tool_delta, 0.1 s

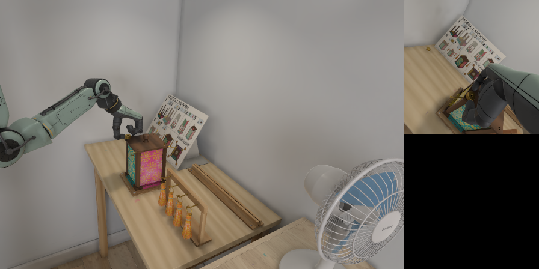R -260 465 997, 3 100 2, 69 -4 73, 18, tips 22 31 129, 23 82 130, 8 53 89, -13 49 79. Base. Camera 660, 4 39 92, 99 -10 0

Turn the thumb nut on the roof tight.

R500501500499502470499t500500500i500500500m500500500r500500500 B500500500
